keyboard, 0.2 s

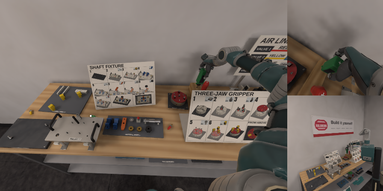R 395 471 632, -1 100 1, 3 -1 100, 60, tips 15 9 125, 24 85 126, 6 85 126, -10 40 66, -21 39 60. Base. Head -20 47. Camera 664, 0 73 68, 100 0 0

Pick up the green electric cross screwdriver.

> x9 thumb 0 2 0 index 0 -2 0 middle 0 -2 0
